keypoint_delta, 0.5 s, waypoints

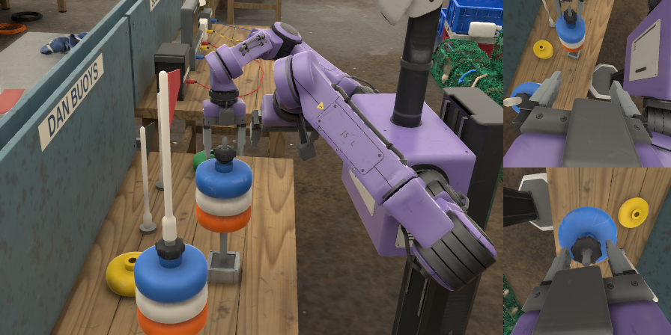R -44 656 1263, 2 99 -11, -98 0 -20, 69. L 74 481 988, -5 78 62, 100 0 9, 94. Base. Camera 1027, 2 48 87, 100 -3 0

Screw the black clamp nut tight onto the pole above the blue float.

R502500485422501596570502457 L500500500 B500500500
